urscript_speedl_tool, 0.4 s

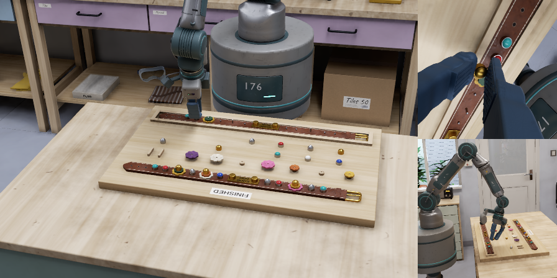R -64 810 1513, 2 95 32, 7 -32 94, 14. Camera 888, -2 51 86, 100 3 0

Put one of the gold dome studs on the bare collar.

speedl(in_tool([-0.079, 0.029, 0.020, 0.00, -0.13, 0.36]), a=5)
rq_move(220)
